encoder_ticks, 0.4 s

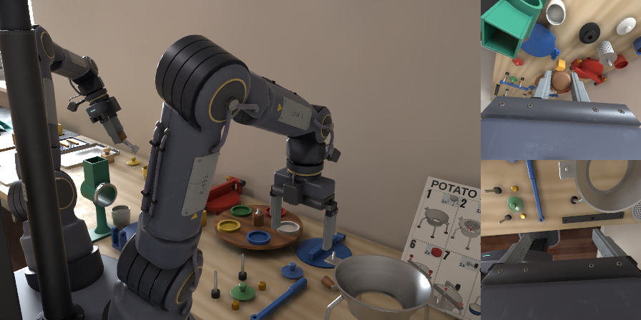R joints -13 -2 -15 114 -22 69 6, 339 -288 252, 0 0 -100, 0 -100 0, 110. L joints 14 13 -27 83 17 77 75, 418 433 280, 22 -38 -90, 86 51 0, 32. Torso joints 541. Base. Camera -335 -719 687, 71 62 -34, 66 -75 1
1897,2026,1874,3343,1796,2831,2118,110,2210,2195,1737,2995,2239,2929,2903,32,541,0,0,2048

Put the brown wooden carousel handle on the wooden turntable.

1897,2026,1874,3344,1796,2831,2118,110,2048,2271,1751,2947,2114,2923,2963,21,542,0,0,2048
